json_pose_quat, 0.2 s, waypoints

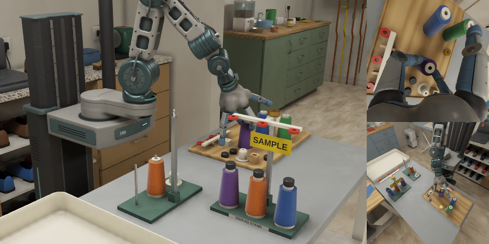R 494 257 906, 20 44 -87, 91 -41 0, 35, tips 0 -28 156, 112 0 148, 0 26 157, -111 0 148. Base. Camera 1130 -1015 1398, -55 77 -33, 81 58 1
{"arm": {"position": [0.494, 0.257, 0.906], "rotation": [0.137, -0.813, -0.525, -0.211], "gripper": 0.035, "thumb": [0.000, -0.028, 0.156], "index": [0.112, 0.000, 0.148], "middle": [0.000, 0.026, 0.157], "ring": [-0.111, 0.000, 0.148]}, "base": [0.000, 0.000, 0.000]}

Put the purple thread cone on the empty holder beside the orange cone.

{"arm": {"position": [0.494, 0.257, 0.919], "rotation": [0.137, -0.813, -0.525, -0.212], "gripper": 0.020, "thumb": [0.000, -0.015, 0.151], "index": [0.105, 0.000, 0.153], "middle": [0.000, 0.005, 0.147], "ring": [-0.104, 0.000, 0.153]}}
